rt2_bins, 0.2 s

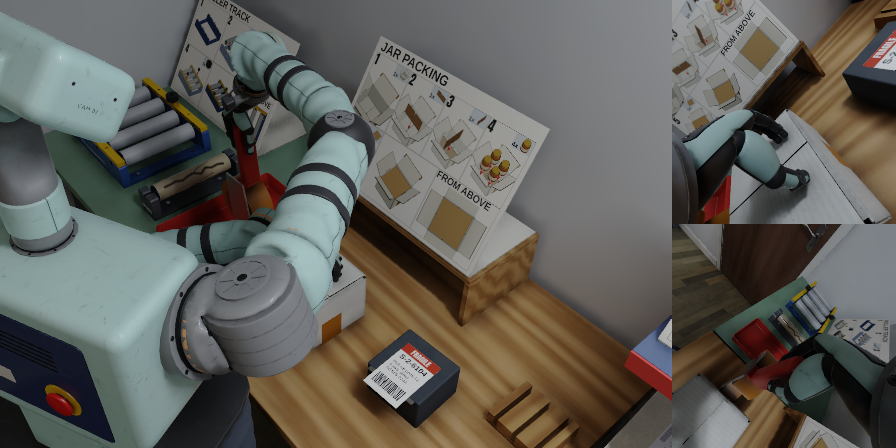R 511 85 314, -14 -27 -95, 36 88 -30, 17, tips 13 27 104, 17 57 107, 4 56 106. L 421 -106 127, 1 -1 -100, -91 42 -2, 53, tips 14 -7 104, 17 -72 105, 4 -73 105. Base. Camera -361 -507 1084, 67 31 -68, 43 -90 0

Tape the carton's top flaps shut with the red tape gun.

0 125 122 136 132 128 133 247 128 128 128 128 128 128 128 128 128 128 128 128 128 128 128 85 128 128 128 128 128 128 128 128 128 128 128 128
